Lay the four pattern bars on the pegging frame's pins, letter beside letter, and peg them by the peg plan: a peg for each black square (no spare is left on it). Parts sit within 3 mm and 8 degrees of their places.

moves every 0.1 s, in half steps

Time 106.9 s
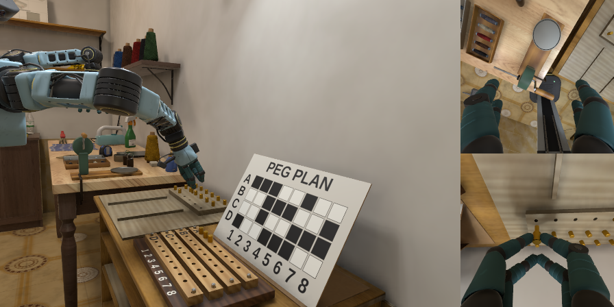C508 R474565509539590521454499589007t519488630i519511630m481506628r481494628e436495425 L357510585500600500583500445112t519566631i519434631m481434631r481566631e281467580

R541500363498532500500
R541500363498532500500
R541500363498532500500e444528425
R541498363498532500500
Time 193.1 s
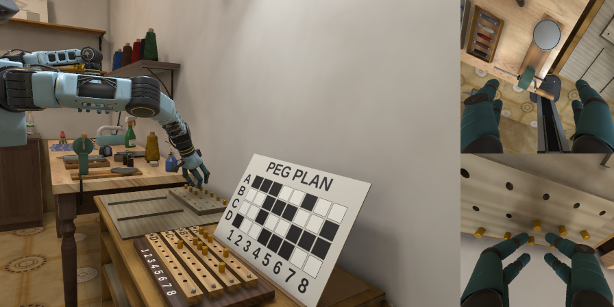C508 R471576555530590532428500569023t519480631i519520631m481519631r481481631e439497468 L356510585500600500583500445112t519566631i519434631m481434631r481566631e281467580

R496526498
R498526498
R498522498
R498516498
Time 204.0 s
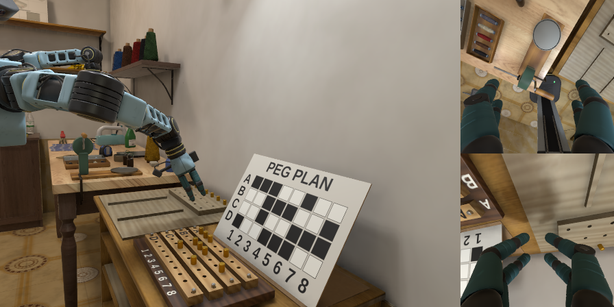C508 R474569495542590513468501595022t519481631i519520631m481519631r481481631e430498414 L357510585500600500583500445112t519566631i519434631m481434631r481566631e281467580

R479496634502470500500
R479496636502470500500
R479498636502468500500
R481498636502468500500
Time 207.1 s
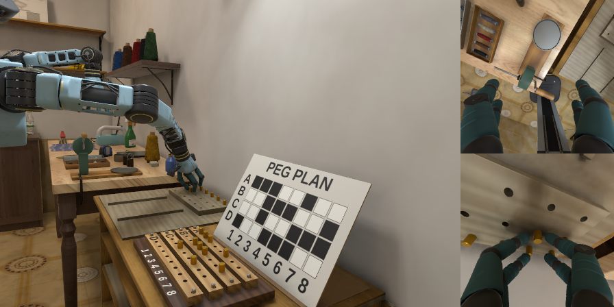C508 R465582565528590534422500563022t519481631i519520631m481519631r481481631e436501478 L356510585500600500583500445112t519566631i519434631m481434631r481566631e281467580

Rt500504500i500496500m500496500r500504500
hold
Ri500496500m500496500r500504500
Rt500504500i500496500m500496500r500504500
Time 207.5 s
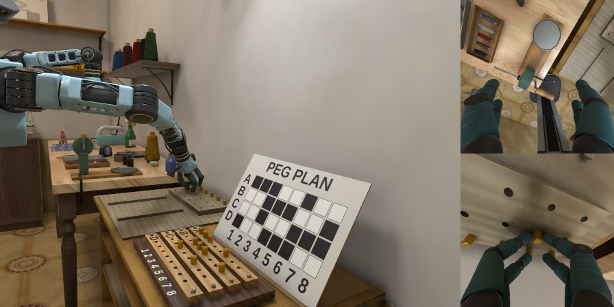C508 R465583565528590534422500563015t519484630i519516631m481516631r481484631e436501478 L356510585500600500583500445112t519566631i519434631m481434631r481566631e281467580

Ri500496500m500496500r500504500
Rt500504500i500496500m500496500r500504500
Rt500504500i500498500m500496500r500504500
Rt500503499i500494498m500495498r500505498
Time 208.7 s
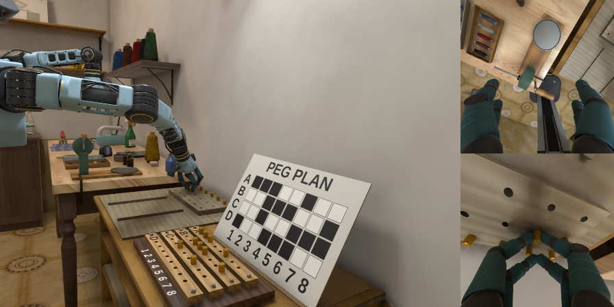C508 R465582565528590534422500563007t519489630i519512630m481505628r481494628e436501478 L356510585500600500583500445112t519566631i519434631m481434631r481566631e281467580

R498452498e504476496
R498436494500504500500e506468484
R501424470500512500500
R505424438500520500500
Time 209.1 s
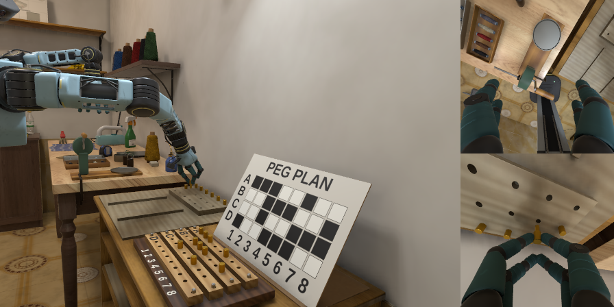C508 R465573564529590534424500565007t519489630i519512630m481505628r481494628e437496475 L356510585500600500583500445112t519566631i519434631m481434631r481566631e281467580

R512438402500526500500
R515460378500530502500
R519482362500532502500
R519494356498532502500
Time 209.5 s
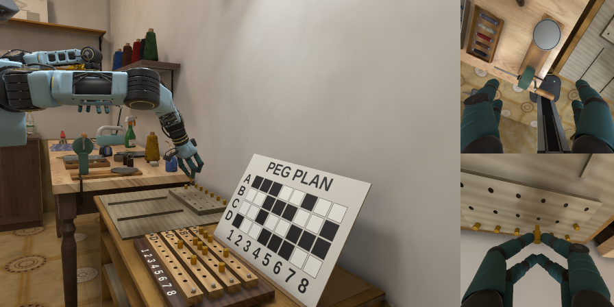C508 R468565546533590529435499576007t519489630i519512630m481505628r481494628e441491458 L356510585500600500583500445112t519566631i519434631m481434631r481566631e281467580

R519498356498532500500
R517500356498532500500
R517500356498532500500
R519500354498532500500
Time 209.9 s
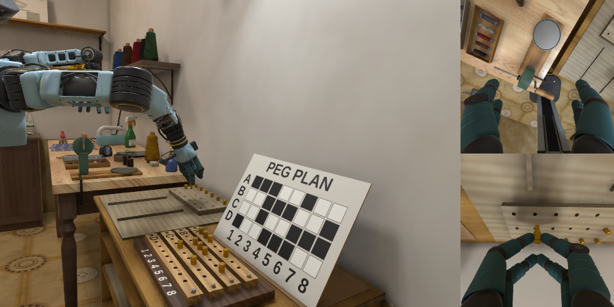C508 R471565522538590523449500586007t519489630i519512630m481505628r481494628e440493437 L357510585500600500583500445112t519566631i519434631m481434631r481566631e281467580

R519500356498532500500
R519500356500534500500
R519500356498534500500
R517500354498534500500e436528399
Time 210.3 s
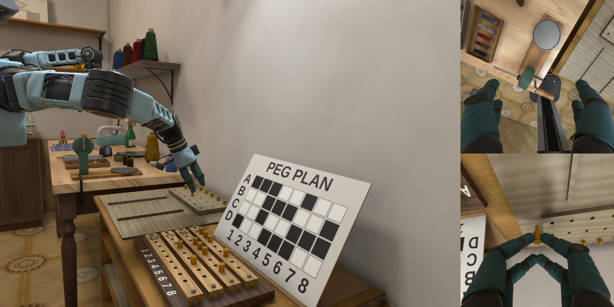C508 R475565499541590516466499594007t519489630i519512630m481505628r481494628e432497418 L357510585500600500583500445112t519566631i519434631m481434631r481566631e281467580

R519500354498532500500
R517500356498532502500
R517500356498532500500
R519500354498532500500
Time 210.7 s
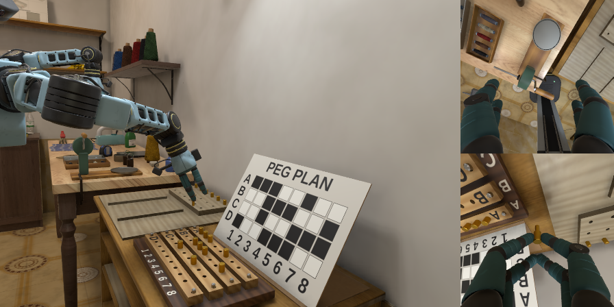C508 R478565478543590509481499598007t519489630i519512630m481505628r481494628e420501403 L357510585500600500583500445112t519566631i519434631m481434631r481566631e281467580

R519500354498534500500e425522442
R519500354498534500500
R519498356498534500500
R519498356500532500500
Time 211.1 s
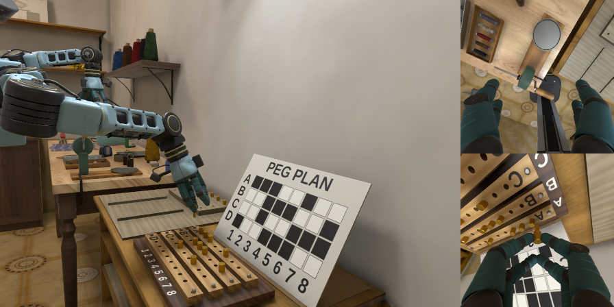C508 R482565451544590499502500600007t519489630i519512630m481505628r481494628e408504394 L357510585500600500583500445112t519566631i519434631m481434631r481566631e281467580

R517498356500532500500
R517498356498532498500e445510475
R519498356498532498500
R519500360498532500500
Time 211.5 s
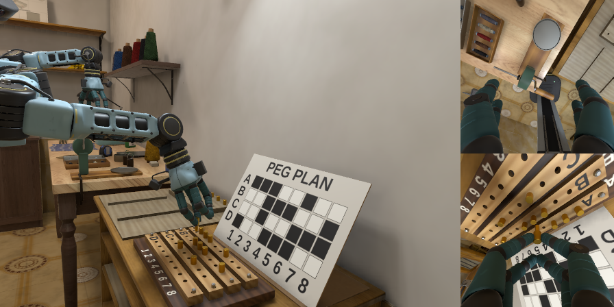C508 R485565427543590492520499598007t519489630i519512630m481505628r481494628e398506389 L356510585500600500583500445112t519566631i519434631m481434631r481566631e281467580

R517506366498530500500
R515514378498528500500
R510524410498522498500
R505530446500516498500
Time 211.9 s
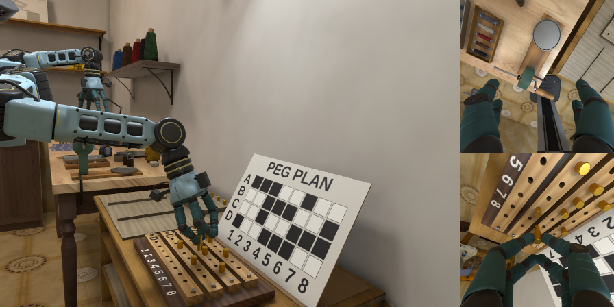C508 R488567406540590485536500593007t519489630i519512630m481505628r481494628e395506388 L357510585500600500583500445112t519566631i519434631m481434631r481566631e281467580

R502530476e504514504
R498522492
R498514498
R498508498
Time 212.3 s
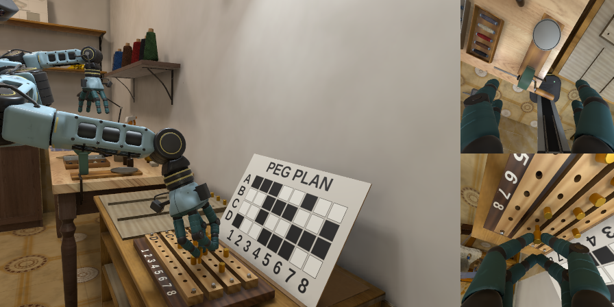C508 R489572403540590483539499592007t519489630i519512630m481505628r481494628e395507388 L357510585500600500583500445112t519566631i519434631m481434631r481566631e281467580

hold
hold
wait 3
R496500500
R496504502
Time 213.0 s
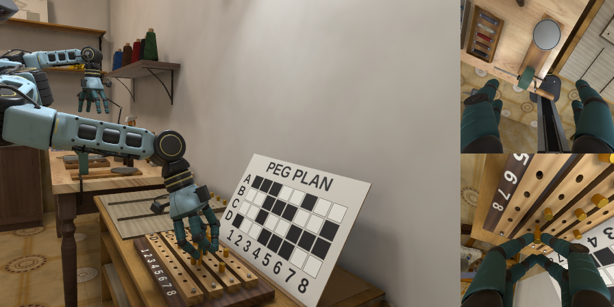C508 R489573403541590483539500592007t519489630i519512630m481505628r481494628e395508388 L357510585500600500583500445112t519566631i519434631m481434631r481566631e281467580

R496508502
R498510502
R498510500
R498510500
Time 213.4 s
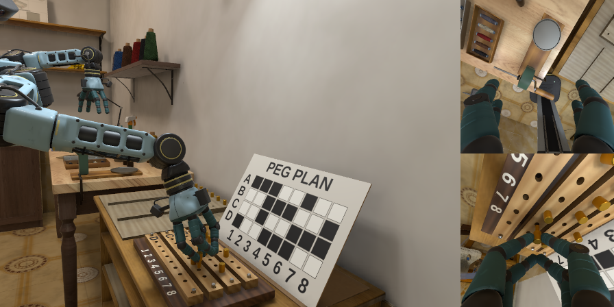C508 R489575403541590483539500592007t519489630i519512630m481505628r481494628e396508389 L357510585500600500583500445112t519566631i519434631m481434631r481566631e281467580

R496512500
R496512500
R498512498
R498512498
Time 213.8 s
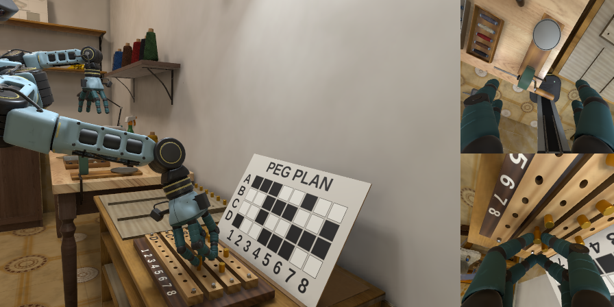C508 R489577403541590483539500592007t519489630i519512630m481505628r481494628e396508389 L357510585500600500583500445112t519566631i519434631m481434631r481566631e281467580

R498512498
R496512500
R498508500t500506498i500490496m500494497r500506497
R498504500t500499500i500499500m500501500r500501500
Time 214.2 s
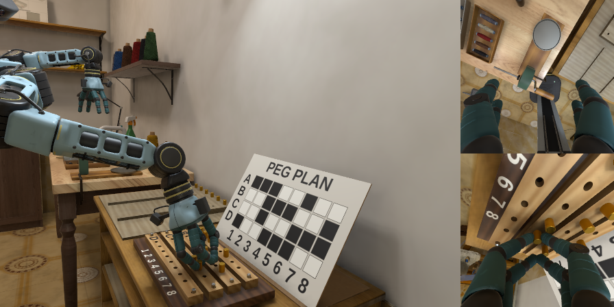C508 R489579403541590483539500592007t519489630i519512631m481505628r481494628e396509389 L357510585500600500583500445112t519566631i519434631m481434631r481566631e281467580

Rt500498500i500502500m500502500r500498500
Rt500496500i500504500m500504500r500496500
Rt500494500i500506500m500508501r500492501
Rt500494500i500506500m500510502r500491502
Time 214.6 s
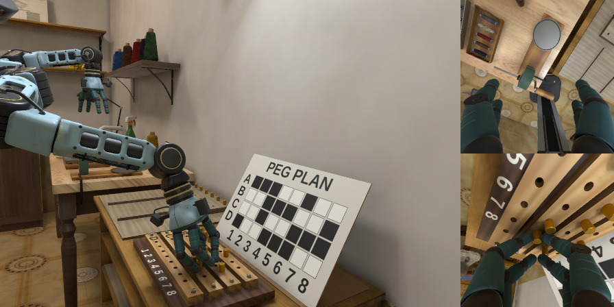C508 R489579403541590483539500592015t519484630i519516631m481509629r481490629e397509389 L357510585500600500583500445112t519566631i519434631m481434631r481566631e281467580

Rt500496500i500504500m500509502r500492502
Rm500506501r500494501
Rm500504501r500496501
Rt500500501
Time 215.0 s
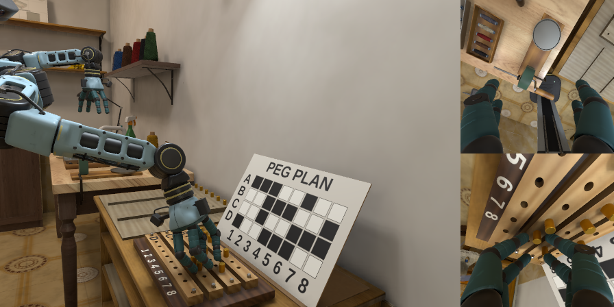C508 R489579403541590483539500592023t519480631i519520631m481519631r481481631e397509389 L357510585500600500583500445112t519566631i519434631m481434631r481566631e281467580

hold
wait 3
R496478500
R496458506500498500500
R491442534500490500500
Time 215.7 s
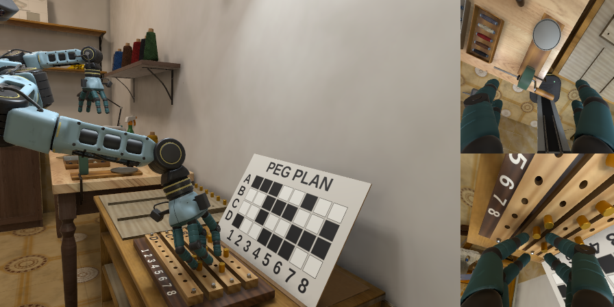C508 R489576404541590483538500592023t519480631i519520631m481519631r481481631e396508389 L357510585500600500583500445112t519566631i519434631m481434631r481566631e281467580

R485440570498480500500e500490498
R480454604498472500500e508494502
R477472627500470500500e516498506
R475488637500468500500e526498509
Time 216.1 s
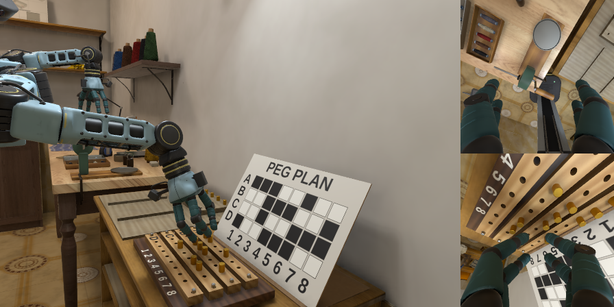C508 R486569421543590489524500597023t519480631i519520631m481519631r481481631e396506388 L356510585500600500583500445112t519566631i519434631m481434631r481566631e281467580

R473496641502468500500
R473498641502468500500
R473498641502468500500
R471498641500468502500
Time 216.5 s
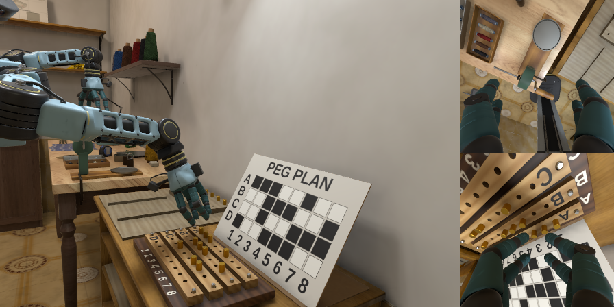C508 R482568444544590497507500600023t519480631i519520631m481519631r481481631e403505391 L357510585500600500583500445112t519566631i519434631m481434631r481566631e281467580

R471498641500468502500e567494539
R471498641502468500500e569496547
R473498639502468500500
R473498639502468500500
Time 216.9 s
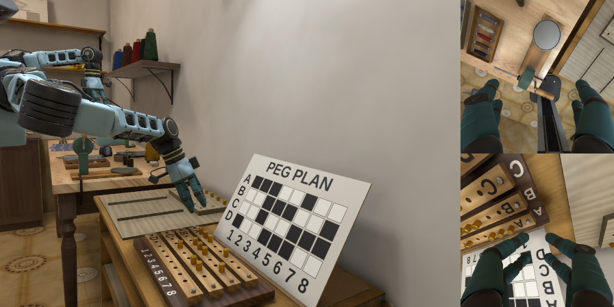C508 R477569468544590505488500599023t519480631i519520631m481519631r481481631e415504399 L357510585500600500583500445112t519566631i519434631m481434631r481566631e281467580

R473498639502468500500
R473498641502468500500
R473498641502468500500
R473498639500468500500
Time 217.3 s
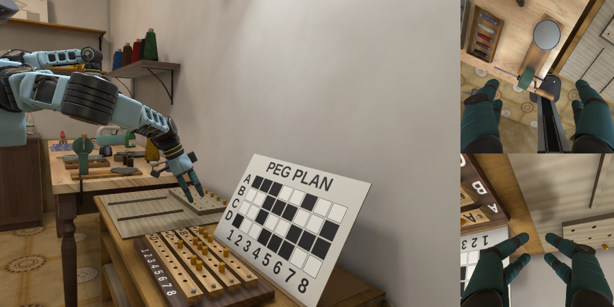C508 R473569491542590512471500596023t519480631i519520631m481519631r481481631e428499411 L357510585500600500583500445112t519566631i519434631m481434631r481566631e281467580

R473496639500468500500
R473496641502468500500
R473496641502468502500
R473496641502468500500
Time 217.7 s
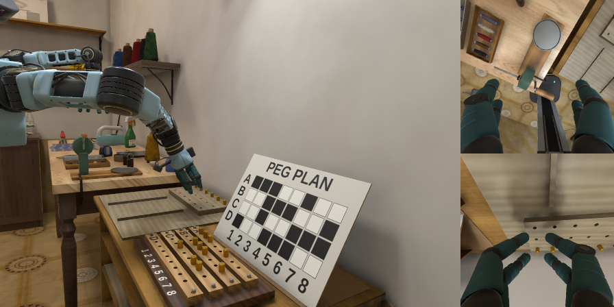C508 R469569515539590519454501589023t519480631i519520631m481519631r481481631e437495430 L357510585500600500583500445112t519566631i519434631m481434631r481566631e281467580

R473498641502468500500
R473498641502468500500
R473498641502468500500
R473496641502468500500
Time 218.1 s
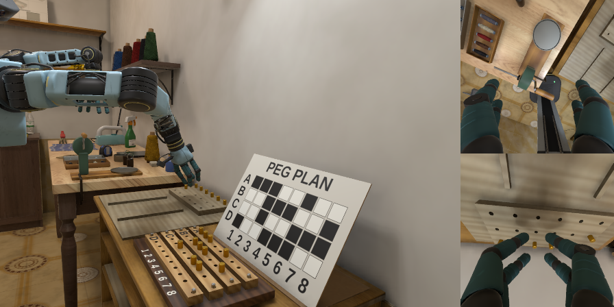C508 R465569538535590526439501579023t519480631i519520631m481519631r481481631e441492450 L357510585500600500583500445112t519566631i519434631m481434631r481566631e281467580

R473496641502468500500
R473496641502468500500
R475498639502470500500e473512623
R475506633502470500500e464514617
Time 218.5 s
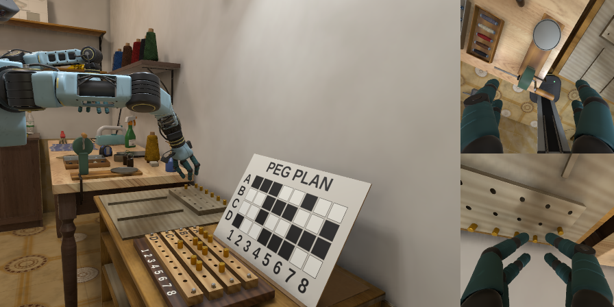C508 R461569562529590531426500567023t519480631i519520631m481519631r481481631e439493470 L357510585500600500583500445112t519566631i519434631m481434631r481566631e281467580

R478514618504472498500
R484524586504478498500
R491528554504484498500
R496526524
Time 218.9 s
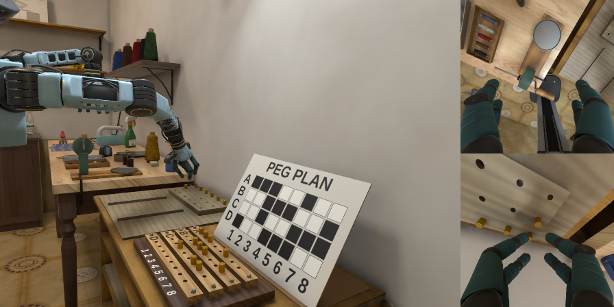C508 R458573576525590535418500557023t519480631i519520631m481519631r481481631e433497484 L356510585500600500583500445112t519566631i519434631m481434631r481566631e281467580

R498522508502496500500
R500514500
R500508500
hold
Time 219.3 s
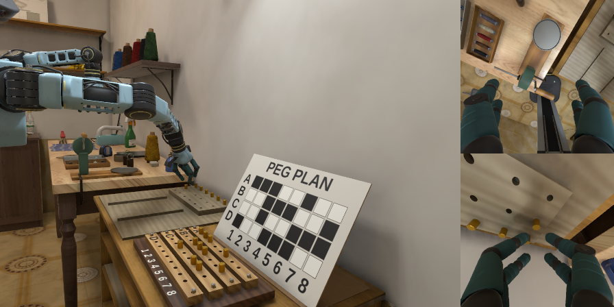C508 R458576577524590536418500557023t519480631i519520631m481519631r481481631e432499486 L356510585500600500583500445112t519566631i519434631m481434631r481566631e281467580

hold
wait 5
R498498496
hold
hold
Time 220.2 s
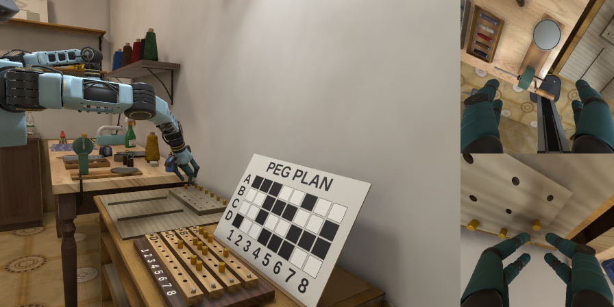C508 R458576577525590536418500557023t519480631i519520631m481519631r481481631e432499486 L356510585500600500583500445112t519566631i519434631m481434631r481566631e281467580

hold
R498510496
R500520494
R498528494
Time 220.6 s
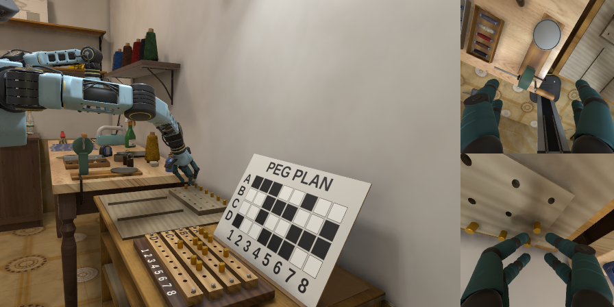C508 R458578576525590536418500557023t519480631i519520631m481519631r481481631e432500486 L356510585500600500583500445112t519566631i519434631m481434631r481566631e281467580

R498528494
R498524496
R498518496
hold
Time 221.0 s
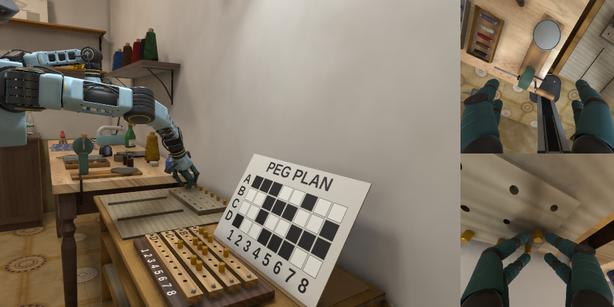C508 R458582576525590536418500557023t519480631i519520631m481519631r481481631e431502486 L356510585500600500583500445112t519566631i519434631m481434631r481566631e281467580

hold
R498500498
Rt500506500i500495500m500495500r500504500
hold
Rt500506500m500495500r500504500
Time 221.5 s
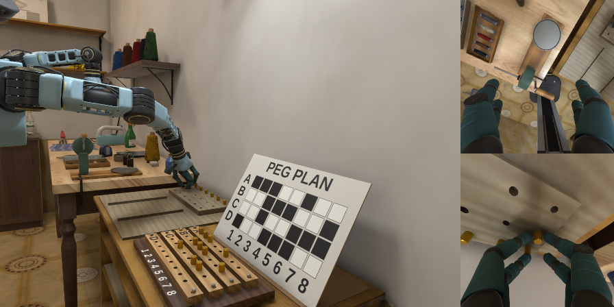C508 R458582576525590536418500557016t519484632i519517631m481516631r481483631e431503486 L356510585500600500583500445112t519566631i519434631m481434631r481566631e281467580

Rt500506500i500495500m500495500r500504500
Ri500495500m500495500r500504500
Rr500504500
Rt500504498i500497499m500497499r500502499
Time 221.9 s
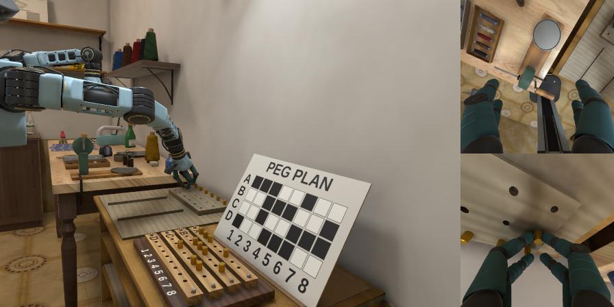C508 R458582576525590536418500557010t519488632i519514632m481511631r481487631e431503486 L356510585500600500583500445112t519566631i519434631m481434631r481566631e281467580

Rt500508496i500490495m500492496r500508496
Rt500511495i500484493m500487494r500513494
Rt500507497i500489495m500493497r500506497
Rt500504498i500492497m500499499r500501500
hold
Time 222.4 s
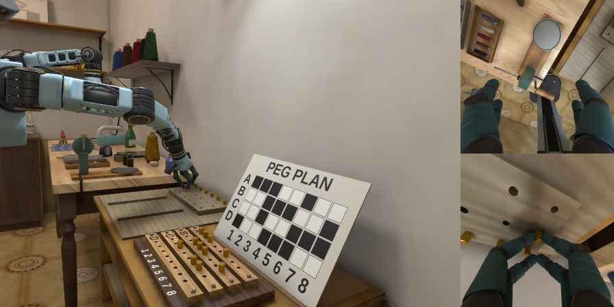C508 R458583576525590536418500557008t519490631i519514631m481506629r481493628e431503486 L356510585500600500583500445112t519566631i519434631m481434631r481566631e281467580

hold
Rt500506498i500491496m500498499
Rr500502499
hold
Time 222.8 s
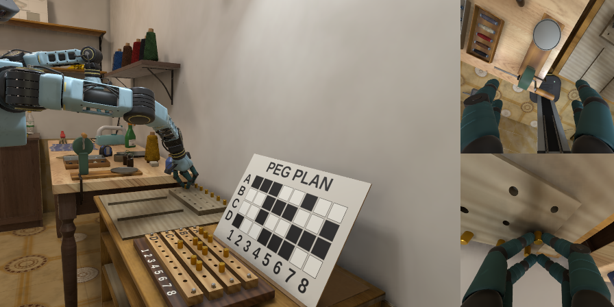C508 R458582576525590536418500557008t519489631i519514631m481506628r481492629e431503486 L356510585500600500583500445112t519566631i519434631m481434631r481566631e281467580

Ri500491497
hold
hold
Rt500503499i500495499m500499500r500501500
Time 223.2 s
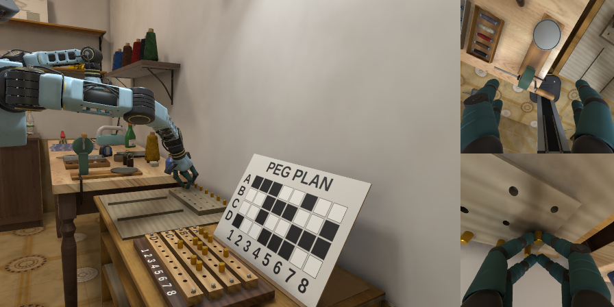C508 R458582576525590536418500557008t519490631i519514631m481506628r481492629e431503486 L356510585500600500583500445112t519566631i519434631m481434631r481566631e281467580

Rt500499500i500500499m500499500r500499500
Rt500498500i500502500m500502500r500498500
Rt500496500i500504500m500504500r500496500
Rt500492500i500507500m500509501r500493501
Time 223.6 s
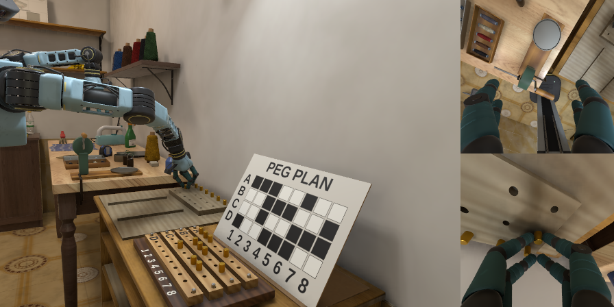C508 R458582576525590536418500557012t519487631i519516631m481508629r481491629e431503486 L356510585500600500583500445112t519566631i519434631m481434631r481566631e281467580

Ri500505500m500510502r500492502
Ri500502500m500508502r500493502
Rm500506501r500495501
hold
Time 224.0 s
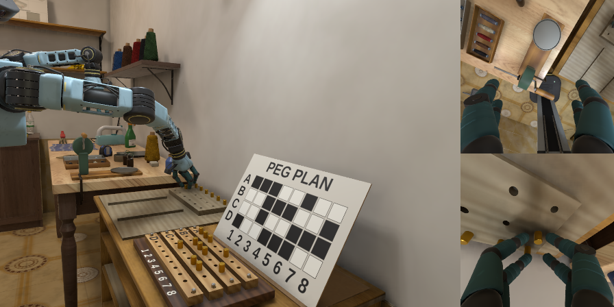C508 R458582576525590536418500557024t519480631i519520631m481517631r481483631e431503486 L356510585500600500583500445112t519566631i519434631m481434631r481566631e281467580

Rr500498500
hold
hold
R498488500
R498476500
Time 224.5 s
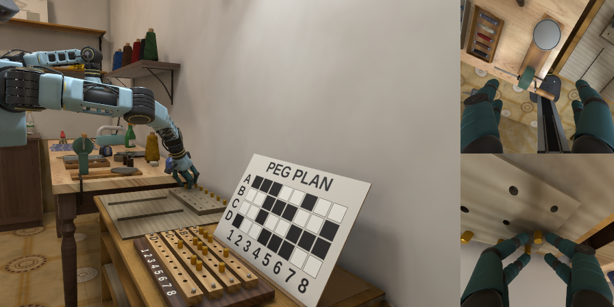C508 R458582576525590536418500557024t519480631i519520631m481519631r481481631e431503486 L356510585500600500583500445112t519566631i519434631m481434631r481566631e281467580

R498470500
R498470500
R498474500
R498480500
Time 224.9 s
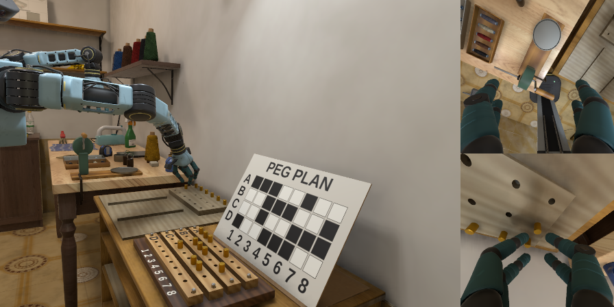C508 R458577576525590536418500557024t519480631i519520631m481519631r481481631e432500486 L356510585500600500583500445112t519566631i519434631m481434631r481566631e281467580

R498486498
hold
R498494498
hold
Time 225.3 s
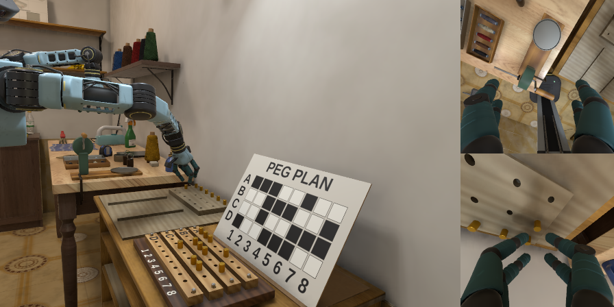C508 R458576576525590536418500557024t519480631i519520631m481519631r481481631e432500485 L356510585500600500583500445112t519566631i519434631m481434631r481566631e281467580

hold
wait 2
R498510498
R498520500
R498528500
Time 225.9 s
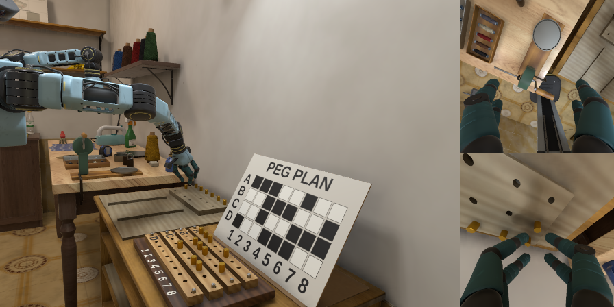C508 R458577576525590536418500557024t519480631i519520631m481519631r481481631e432500486 L356510585500600500583500445112t519566631i519434631m481434631r481566631e281467580

R498526500
R498522498
R498514498
R498508498
